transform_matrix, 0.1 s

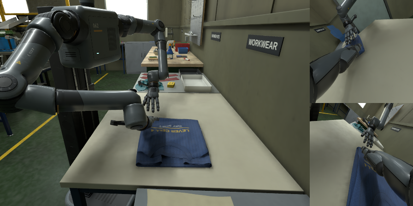R 367 -132 826, -2 21 -98, -9 97 21, 27, tips 58 103 74, 33 141 99, 6 153 101, -22 144 97. L 289 150 818, 7 -19 -98, -35 91 -20, 28, tips 58 -103 74, 33 -142 97, 6 -153 101, -22 -144 97. Base. Camera 639 -751 1268, -31 87 -39, 94 34 -1
right matrix: -0.996 -0.089 -0.015 0.367 -0.091 0.973 0.214 -0.132 -0.004 0.214 -0.977 0.826; gripper: 0.027; thumb: 0.058 0.103 0.074; index: 0.033 0.141 0.099; middle: 0.006 0.153 0.101; ring: -0.022 0.144 0.097
left matrix: -0.934 -0.350 0.071 0.289 -0.357 0.915 -0.190 0.150 0.001 -0.203 -0.979 0.818; gripper: 0.028; thumb: 0.058 -0.103 0.074; index: 0.033 -0.142 0.097; middle: 0.006 -0.153 0.101; ring: -0.022 -0.144 0.097
base: 0.000 0.000 0.000

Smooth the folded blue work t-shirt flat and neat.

right matrix: -0.996 -0.089 -0.015 0.366 -0.090 0.973 0.214 -0.132 -0.004 0.214 -0.977 0.823; gripper: 0.028; index: 0.033 0.143 0.096
left matrix: -0.934 -0.350 0.072 0.288 -0.357 0.913 -0.198 0.146 0.003 -0.211 -0.978 0.808; thumb: 0.057 -0.103 0.074; middle: 0.006 -0.152 0.102
